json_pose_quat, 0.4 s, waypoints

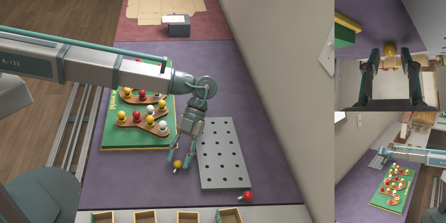R 330 -593 789, -68 -18 -71, 26 -97 0, 39. Base. Camera -62 -899 1457, 54 49 -69, 67 -74 0
{"arm": {"position": [0.330, -0.593, 0.789], "rotation": [0.049, 0.916, 0.121, -0.380], "gripper": 0.039}, "base": [0.000, 0.000, 0.000]}

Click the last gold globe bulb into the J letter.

{"arm": {"position": [0.328, -0.593, 0.782], "rotation": [0.047, 0.917, 0.116, -0.379], "gripper": 0.040}}
